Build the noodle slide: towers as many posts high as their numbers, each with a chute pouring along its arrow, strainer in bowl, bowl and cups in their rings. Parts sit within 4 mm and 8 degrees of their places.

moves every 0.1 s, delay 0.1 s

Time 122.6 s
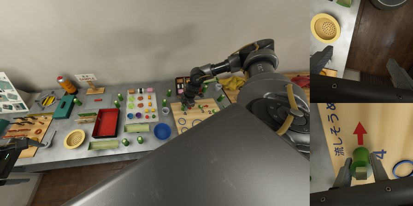C555 R556669361500600500532500405035e603561355 L381619267500600500515500401110e350525221

hold
hold
R500500500
hold
hold
hold
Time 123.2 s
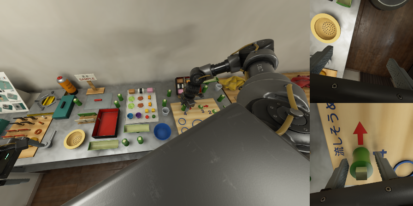C555 R556669361500600500532500405054e603561354 L381619267500600500515500401110e350525221

R498489499
R493479498
R480472496500501500500
R466474494
R453478496
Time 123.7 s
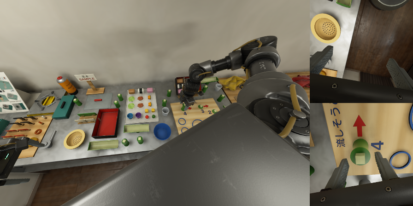C555 R547659359500600500531500405054e600557357 L381619267500600500515500401110e349525221

R449484500
R448490508
R452494515e451494517
R457498526
R466501532500501500500
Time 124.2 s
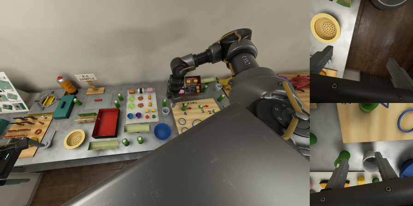C555 R526655365500600500531500405054e578555365 L381619267500600500515500401110e350525221

R477504531
R487504525
R495503515
hold
hold
